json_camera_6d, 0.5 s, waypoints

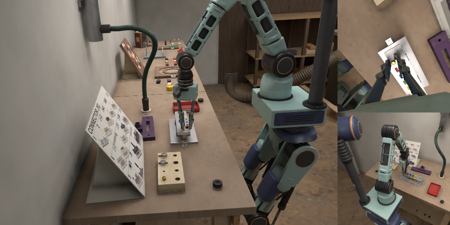R 78 50 1288, 5 92 40, -97 -5 23, 22. Base. Camera 1503, -5 -91 -40
{"arm": {"position": [0.078, 0.050, 1.288], "rotation": [-0.230, 0.397, -0.888, -0.972, -0.050, 0.230], "gripper": 0.022}, "base": [0.000, 0.000, 0.000]}

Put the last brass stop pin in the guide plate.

{"arm": {"position": [0.076, 0.014, 1.268], "rotation": [-0.230, 0.397, -0.888, -0.972, -0.050, 0.229], "gripper": 0.022}, "base": [0.000, 0.000, 0.000]}
